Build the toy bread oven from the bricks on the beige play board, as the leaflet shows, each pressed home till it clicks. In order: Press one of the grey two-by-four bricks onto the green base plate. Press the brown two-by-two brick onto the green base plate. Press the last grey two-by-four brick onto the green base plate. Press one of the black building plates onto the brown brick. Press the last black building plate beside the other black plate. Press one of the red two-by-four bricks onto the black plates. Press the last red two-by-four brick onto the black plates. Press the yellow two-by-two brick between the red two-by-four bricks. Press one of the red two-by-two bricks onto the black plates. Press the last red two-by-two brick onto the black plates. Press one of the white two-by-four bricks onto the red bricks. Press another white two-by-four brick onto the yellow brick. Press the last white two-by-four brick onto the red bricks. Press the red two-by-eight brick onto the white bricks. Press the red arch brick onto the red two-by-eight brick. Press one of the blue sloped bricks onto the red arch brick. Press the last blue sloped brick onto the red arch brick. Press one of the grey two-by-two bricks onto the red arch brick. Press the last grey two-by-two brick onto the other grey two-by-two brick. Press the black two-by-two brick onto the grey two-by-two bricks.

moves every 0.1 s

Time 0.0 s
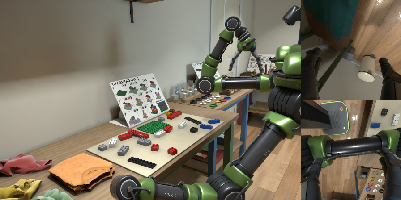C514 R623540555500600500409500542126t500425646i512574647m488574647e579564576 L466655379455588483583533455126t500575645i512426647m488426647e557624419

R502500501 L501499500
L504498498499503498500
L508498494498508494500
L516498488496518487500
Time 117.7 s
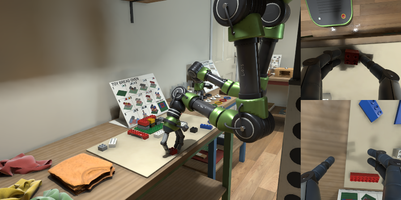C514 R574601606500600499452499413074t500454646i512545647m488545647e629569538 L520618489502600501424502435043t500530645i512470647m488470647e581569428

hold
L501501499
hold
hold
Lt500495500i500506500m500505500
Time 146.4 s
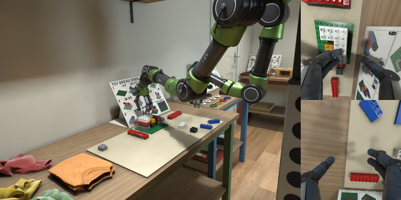C514 R574601606500600499451499413074t500454646i512545647m488545647e630569538 L486598580500600500425500566046t500531646i512468648m488468648e542552493

hold
Li500500499
hold
hold
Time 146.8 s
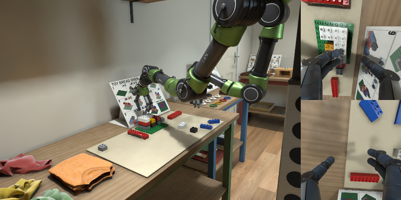C514 R574601606500600499452499413074t500454646i512545647m488545647e630569538 L486598580500600500425500566045t500531646i512470647m488470647e542551493

hold
L500499498
hold
hold
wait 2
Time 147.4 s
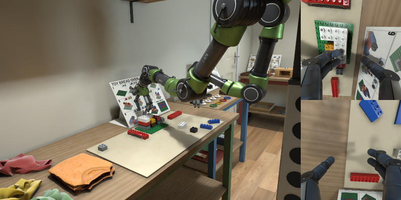C514 R574601606500600499452499413074t500454646i512545647m488545647e630569538 L486598580500600500425500566045t500531646i512469647m488470647e542551493

R501495499e499495501 L501494499e499494501
R501488499e499489501 L501488499e499488501
R501483499e499483501 L501483499e499482501
R500485499e499485501 L501485499e499484501
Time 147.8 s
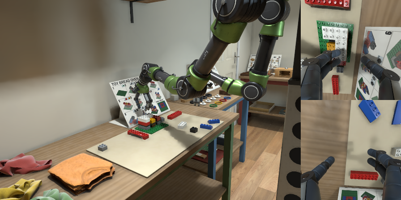C514 R574598606500600499451499413074t500454646i512545647m488545647e630567538 L486595580500600500425500566045t500531646i512469647m488470647e542549493

hold
hold
hold
L500499499
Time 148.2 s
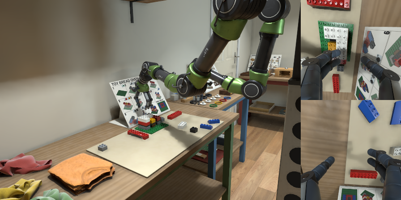C514 R574596606500600499452499413074t500454646i512545647m488545647e630564538 L486593580500600500425500566045t500531646i512469647m488470647e542546493

hold
R501499499
L501499498500499500500t500503500i500498500m500498500
R501499499 L505497494502494501500t500511500i500490500m500489500
L510496489505487503500t500515500i500485500m500485500
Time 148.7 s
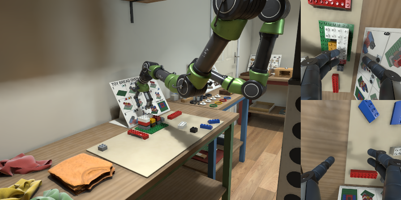C514 R574596606500600499452499413074t500454646i512545647m488545647e630564538 L487593579500600501423499563056t500537646i512465647m488464647e542547493

L521496479511475504500
L530497470517464506500
L537498463521456505500
R500499498 L539498460523452503500i500499500
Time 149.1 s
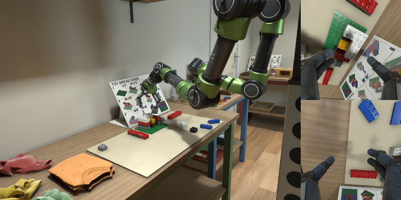C514 R574596606500600499451499413074t500454646i512545647m488545647e630564538 L496592570491598518405486526074t500546646i512455647m488455647e552556481

R495498492 L540499459525450499500
R488497483 L540500459526450496500
R475499466 L540501459526451492500
R464503450 L541501458526452489500
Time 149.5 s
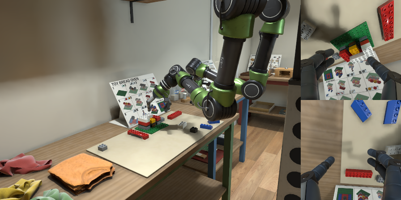C514 R570595602500600499451499413074t500454646i512545647m488545647e629564538 L507592558482591537404491475075t500546646i512455647m488455647e563563463

R456508439500499501500 L541502457526452485500
R452512434500499502500 L541502457526453482500
R452517434500500503500 L542503457525454478500
R453522436 L542503457524455476500
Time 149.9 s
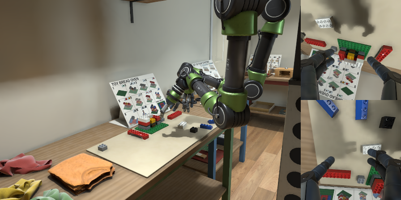C514 R554599582498600500452500412074t500454646i512545647m488545647e625564535 L519592544475582551432523431075t500546646i512455647m488455647e569565448

R462525447499500501500 L543504458523457473500
R473526462499500499500 L542504458523458471500
R485519479498500498500 L538504462520463472500
R494511490 L533503468516469474500
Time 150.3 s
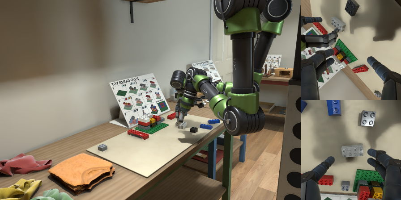C514 R543608568500600500452499412074t500454646i512545647m488545647e619563534 L533594529473576560488559420075t500546646i512455647m488455647e574565432

R499504496499500500500 L523502479510480481500
R501501499 L513501489505489489500
hold
hold
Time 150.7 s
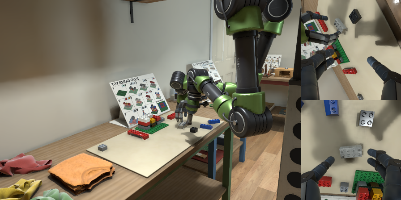C514 R542608567499600499452499412074t500454646i512545647m488545647e618563534 L537594525475575561507564423075t500546646i512455647m488455647e576564425

hold
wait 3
L502500500
R501500501
hold
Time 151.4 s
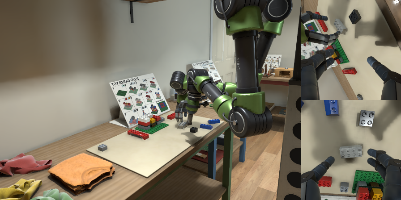C514 R542608567499600499452499412074t500454646i512545647m488545647e618563534 L538594525475575561507564423075t500546646i512455647m488455647e576564425

hold
hold
R500507498
R499514497
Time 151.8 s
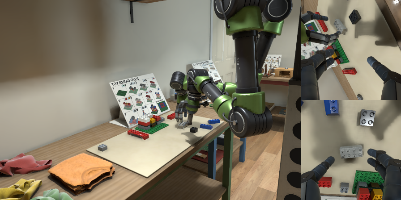C514 R542609567499600499452499412074t500454646i512545647m488545647e618563534 L538594525475575561507564423075t500546646i512455647m488455647e576564425

R499521498
R499523499
R500520499
R500515499
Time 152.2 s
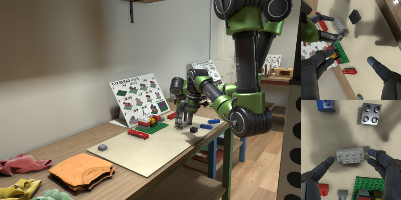C514 R542617567500600499452499412074t500454646i512545647m488545647e618563534 L538594525475575561507564423075t500546646i512455647m488455647e576564425

R501509499
R501504500
hold
hold
Rt500504500i500496500m500496500
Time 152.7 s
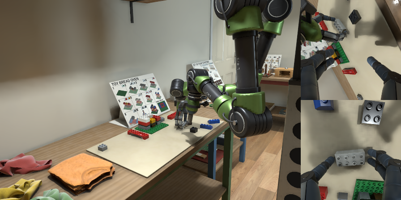C514 R542618567499600499452499412074t500454646i512545647m488545647e618563534 L538594525475575561507564423075t500546646i512455647m488455647e576564425

Ri500495500m500495500
Rt500504500m500495500
Rt500505500i500495500m500495500
Ri500495500m500495500
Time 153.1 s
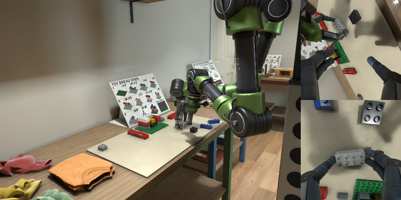C514 R542618567499600499452499412063t500459646i512540647m488540647e618563534 L538594525475575561507564423075t500546646i512455647m488455647e576564425

Rt500505500i500495500m500495500
Rt500500499i500495500m500495500
Rt500504499i500497499m500498499
Rt500511498i500493499m500493499
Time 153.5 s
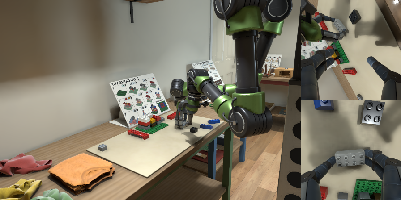C514 R542618567499600499452499412061t500459645i512537647m488537647e618563534 L538594525475575561507564423075t500546646i512455647m488455647e576564425

Rt500518497i500490498m500489498
R501498500t500518497i500488498m500488498 L502499499501500500500
R501492500t500518497i500486498m500486498 L505497495505496498500
R498483500500497500500 L511495490509491494500
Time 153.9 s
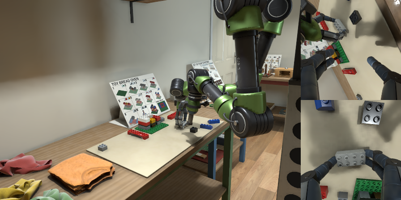C514 R542617567499600499452499412058t500462645i512537647m488537646e618563534 L538594524475574562509566425075t500546646i512455647m488455647e577563424

R487469504500486500500 L521495480510480485500
R474458508500473500500 L531497471508471475500
R462457513500461500500 L536499465503465468500
R454464516500454500500 L538501464499462464500
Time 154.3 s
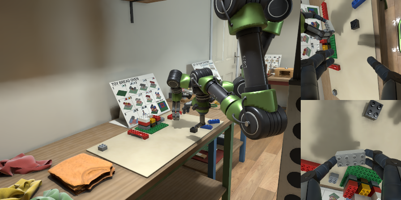C514 R533605570500600498481498402058t500462645i512537647m488537646e614561535 L547593514475577559550562440075t500546646i512455647m488455647e581560415

R450473518500450500500 L538503464495460464500
R449480518500448500500 L538505465492459466500
R448484518500448500500 L538506465489458468500
R449489518500449501500 L537508466485457470500
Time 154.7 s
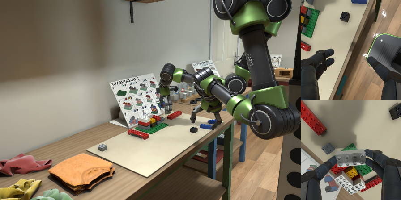C514 R516598577503600498539497408058t500462645i512537647m488537646e605558538 L559595502483590540590530470075t500546646i512455647m488455647e585557408

R453498517500453502500 L535511468480457474500
R461508515499460502500 L532514472476460477500
R474515510499473502500 L525515479476469482500
R487516505 L517514487479479487500
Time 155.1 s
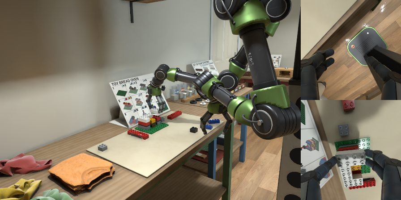C514 R504600582503600498572497431058t500462645i512537647m488537646e597553543 L568599493494599513600506504075t500546646i512455647m488455647e585556406

R497513501 L509510493486489493500
hold
R502502499 L502502498497498499500
hold
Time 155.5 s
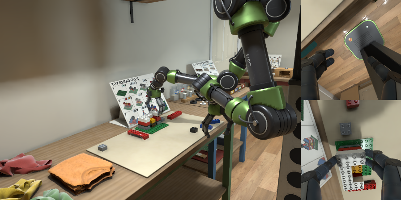C514 R503603582502600498575497434058t500462645i512537647m488537646e597553544 L570602491499600500599501514075t500546646i512455647m488455647e584558408

hold
hold
R500501499501500500500 L501499500
R499502499
R499502498
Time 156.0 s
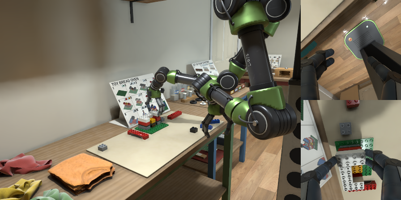C514 R503604582502600499575498434058t500462645i512537647m488537646e597553543 L570602491499600500599501514075t500546646i512455647m488455647e584558409

R499501498
R500501499
hold
R501501500
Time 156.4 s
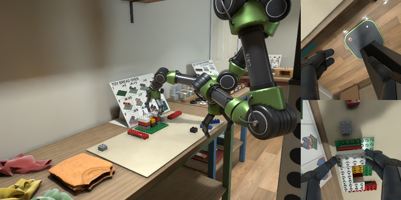C514 R503604582502600499575498434058t500462645i512537647m488537646e597553543 L570602491499600500599501514075t500546646i512455647m488455647e584558409

R501502500
R501502500
R501502499
hold
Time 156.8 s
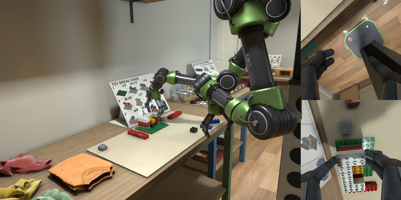C514 R503605582502600499575498434058t500462645i512537646m488537646e597553543 L570602491499600500599501514075t500546646i512455647m488455647e584558409

R501501499
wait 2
Rt500509499i500493499m500493499
R501500500t500499500i500499500m500499500
Rt500498500i500501500m500501500
R501498500t500497500i500503500m500503500
R501491500t500497500i500504500m500504500
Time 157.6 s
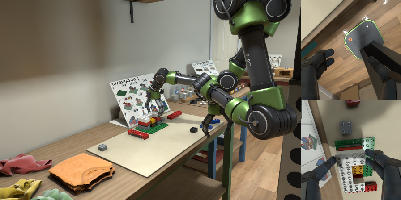C514 R503605582502600499575498434063t500459645i512540647m488540646e597553543 L570602491499600500599501514075t500546646i512455647m488455647e584558409

R501484500t500493500i500508500m500508500
R499480501
R496482503i500504500m500504500
R488487509501500501500
